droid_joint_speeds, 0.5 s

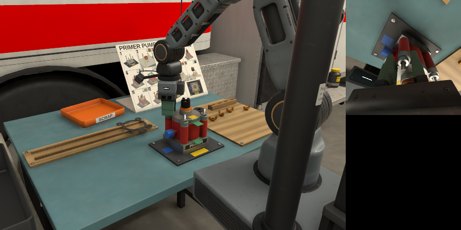R joints -19 16 117 0 46 -34, 431 125 120, 0 0 -100, 79 -62 0, 29. Torso joints 509. Base. Camera -316 539 466, 80 -46 -39, -49 -87 1

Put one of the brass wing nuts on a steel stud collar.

[0.00, -0.08, -0.04, 0.00, 0.12, 0.00, 0.70, 0.000, 0.000, 0.000, 0.000]
